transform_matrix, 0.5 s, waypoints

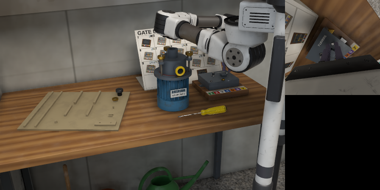R 413 -460 94, 0 -1 -100, -100 -6 0, 15. Base. Camera 10 1050 663, 46 -79 -41, -88 -48 -5
matrix: 0.064 -0.998 0.000 0.413 -0.998 -0.064 -0.012 -0.460 0.012 0.001 -1.000 0.094; gripper: 0.015
base: 0.000 0.000 0.000

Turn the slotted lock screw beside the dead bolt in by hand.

matrix: 0.945 -0.326 -0.001 0.413 -0.326 -0.945 -0.010 -0.460 0.002 0.010 -1.000 0.095
